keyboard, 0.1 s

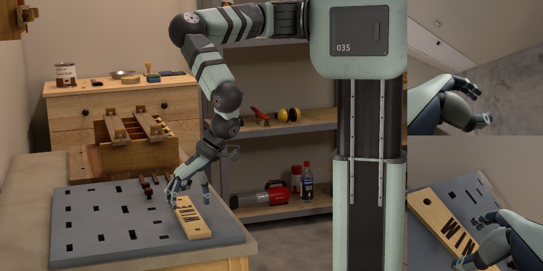R -56 478 1346, -1 100 0, -97 0 -24, 66, tips 13 0 104, 20 79 105, 5 79 105, -8 34 55. L 574 270 1074, 0 100 0, 55 0 84, 35, tips 13 -16 104, 20 -63 105, 5 -63 105, -8 -34 55. Base. Camera 540, -1 23 97, 100 5 0

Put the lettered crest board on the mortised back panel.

R> a1 L> x1
